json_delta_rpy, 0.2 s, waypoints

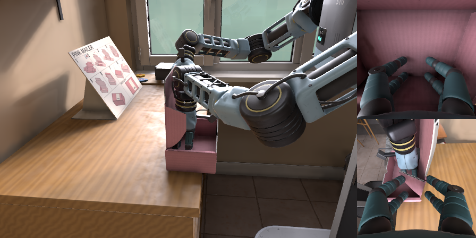R 501 -91 885, 2 76 -65, 100 -3 0, 39, tips 19 -29 132, 19 26 131, -19 26 131, -19 -26 131. L 484 23 759, 7 0 -100, 4 100 0, 36, tips 19 26 131, 19 -26 131, -19 -26 131, -19 25 131. Base. Camera 397 731 1181, 13 -90 -41, -99 -12 -3

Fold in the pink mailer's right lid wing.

{"right": {"position": {"x": 1.4, "y": 1.3, "z": -0.8}, "rotation": {"roll": 0.0, "pitch": -0.1, "yaw": -0.5}, "thumb": {"thumb_x": 0.0, "thumb_y": 1.0, "thumb_z": 0.0}, "index": {"index_x": 0.0, "index_y": 1.0, "index_z": 0.9}, "middle": {"middle_x": 0.0, "middle_y": 0.3, "middle_z": 0.1}, "ring": {"ring_x": 0.0, "ring_y": -0.3, "ring_z": 0.1}}, "left": {"position": {"x": 0.1, "y": 1.0, "z": -9.2}, "rotation": {"roll": 0.1, "pitch": -0.6, "yaw": 0.1}, "grip": 0.38, "thumb": {"thumb_x": -0.2, "thumb_y": 1.3, "thumb_z": 1.4}, "index": {"index_x": 0.0, "index_y": -4.3, "index_z": 1.7}, "middle": {"middle_x": 0.0, "middle_y": -0.3, "middle_z": -0.7}, "ring": {"ring_x": 0.0, "ring_y": 0.3, "ring_z": 0.1}}, "base": {"forward": -0.1, "left": 0.1, "turn_left": 0.0}}
